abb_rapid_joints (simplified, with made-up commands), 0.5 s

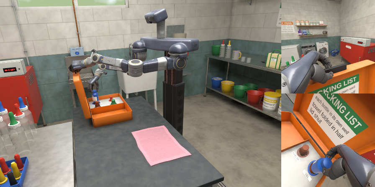R joints 101 54 -78 96 64 -68 -16, 415 -478 167, 0 0 -100, 100 3 0, 31, tips 15 23 124, 24 70 125, 6 69 125, -10 43 56, -22 41 51. L joints -22 90 -77 41 59 -29 61, 597 -347 417, 7 -70 -71, -88 29 -38, 16, tips 15 -31 124, 24 -62 126, 6 -63 125, -10 -40 66, -21 -39 59. Torso joints 654. Base. Camera 1047 1043 741, -57 -74 -36, -78 62 -4
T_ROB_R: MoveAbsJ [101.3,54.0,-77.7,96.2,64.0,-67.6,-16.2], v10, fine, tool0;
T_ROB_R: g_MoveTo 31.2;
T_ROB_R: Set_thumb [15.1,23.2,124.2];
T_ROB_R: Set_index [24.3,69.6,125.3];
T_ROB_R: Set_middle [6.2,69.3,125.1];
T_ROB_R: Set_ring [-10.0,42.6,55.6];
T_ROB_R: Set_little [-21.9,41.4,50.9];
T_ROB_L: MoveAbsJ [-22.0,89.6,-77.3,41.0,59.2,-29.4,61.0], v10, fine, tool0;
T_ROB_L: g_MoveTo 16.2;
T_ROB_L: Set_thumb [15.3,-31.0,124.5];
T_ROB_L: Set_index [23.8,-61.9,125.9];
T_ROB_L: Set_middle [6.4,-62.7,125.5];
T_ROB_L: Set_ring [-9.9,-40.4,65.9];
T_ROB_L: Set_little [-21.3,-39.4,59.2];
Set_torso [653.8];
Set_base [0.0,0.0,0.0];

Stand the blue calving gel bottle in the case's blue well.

T_ROB_R: MoveAbsJ [102.1,50.7,-79.8,94.4,61.7,-65.0,-18.5], v60, fine, tool0;
T_ROB_R: g_MoveTo 16.7;
T_ROB_R: Set_thumb [17.1,43.0,119.1];
T_ROB_R: Set_index [22.3,58.6,122.3];
T_ROB_R: Set_middle [5.9,60.3,122.1];
T_ROB_R: Set_ring [-10.5,42.1,55.7];
T_ROB_R: Set_little [-21.3,41.0,51.3];
T_ROB_L: MoveAbsJ [-22.2,90.2,-76.7,40.0,60.7,-29.7,59.0], v20, fine, tool0;
T_ROB_L: g_MoveTo 27.8;
T_ROB_L: Set_thumb [14.7,-24.5,124.3];
T_ROB_L: Set_index [23.7,-67.9,125.9];
T_ROB_L: Set_middle [6.4,-67.7,125.5];
T_ROB_L: Set_ring [-10.0,-40.4,65.9];
T_ROB_L: Set_little [-21.4,-39.5,59.0];
Set_base [0.0,0.1,0.0];
